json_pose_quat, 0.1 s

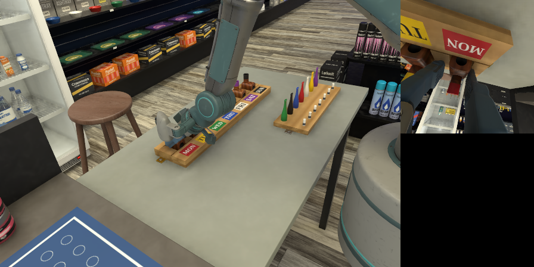R 600 303 50, 67 22 -71, -29 96 2, 48. Base. Camera -75 642 559, 69 -47 -55, -60 -80 -8
{"arm": {"position": [0.600, 0.303, 0.050], "rotation": [0.378, -0.130, 0.914, 0.065], "gripper": 0.048}, "base": [0.000, 0.000, 0.000]}

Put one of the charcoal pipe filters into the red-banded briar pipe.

{"arm": {"position": [0.598, 0.303, 0.053]}}
